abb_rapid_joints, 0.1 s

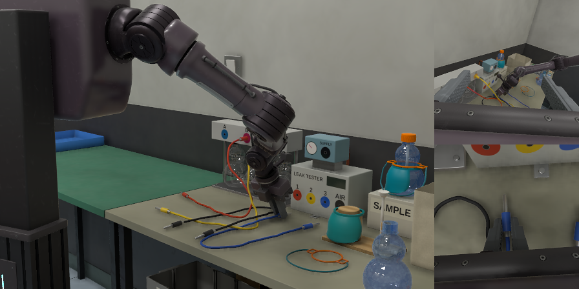R joints 29 49 -51 81 -38 -42 102, 558 -330 18, 43 -14 -89, -31 -95 0, 12. L joints 29 67 -17 108 -42 48 -109, 493 158 479, 15 -99 -7, -98 -16 13, 110. Torso joints 810. Base. Camera -958 -906 522, 87 45 -18, 46 -89 0
T_ROB_R: MoveAbsJ [29.3,48.7,-51.4,81.2,-38.2,-42.5,101.7], vmax, fine, tool0;
T_ROB_R: g_MoveTo 12.5;
T_ROB_L: MoveAbsJ [29.4,67.3,-16.9,108.3,-42.3,47.5,-108.6], vmax, fine, tool0;
T_ROB_L: g_MoveTo 110.0;
Set_torso [809.9];
Set_base [0.0,0.0,0.0];

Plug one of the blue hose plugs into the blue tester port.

T_ROB_R: MoveAbsJ [29.3,49.4,-50.2,82.8,-40.2,-43.1,102.9], vmax, fine, tool0;
T_ROB_R: g_MoveTo 0.1;
T_ROB_L: MoveAbsJ [29.3,67.3,-16.9,108.3,-42.3,47.5,-108.6], vmax, fine, tool0;
